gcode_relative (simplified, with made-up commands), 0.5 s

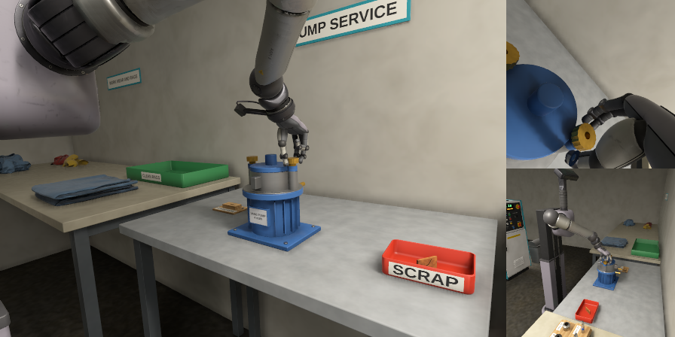R 487 -206 197, 0 0 -100, 100 -6 0, 36, tips 12 15 105, 20 63 105, 6 64 105, -8 34 55. Base. Camera -114 -596 292, 75 64 -15, 64 -76 -5

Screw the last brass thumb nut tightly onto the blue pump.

G91 G1 X0.8 Y-0.1 Z0.3 A0.0 B0.0 C-0.6 S28.1
M100 (thumb) 0.7 5.4 0.8
M100 (index) 0.0 -4.1 0.0
M100 (middle) 0.0 -4.6 0.0
